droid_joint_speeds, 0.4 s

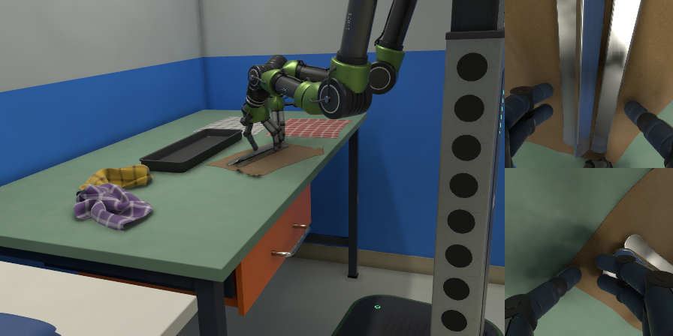R joints -9 9 93 -18 -92 -117, 512 -147 823, -19 28 -94, -52 78 34, 14, tips 0 -16 145, 12 15 147, -12 15 146. L joints -27 7 94 -2 -67 -155, 495 -24 824, -16 -19 -97, 98 -12 -14, 69, tips 0 44 145, 12 -43 147, -12 -43 147. Torso joints 648. Base. Camera -250 1322 1204, 49 -82 -28, -87 -50 -5

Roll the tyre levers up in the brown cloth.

[0.00, 0.00, -0.04, 0.00, 0.04, 0.01, 0.88, 0.000, -0.002, 0.000, 0.000, 0.000, 0.000, 0.000, 0.000, 0.000, 0.00, 0.00, 0.00, 0.00, 0.00, 0.00, 0.44, 0.000, 0.000, 0.000, 0.000, 0.000, 0.000, 0.000, 0.000, 0.000, 0.000, 0.000, 0.000, 0.000]
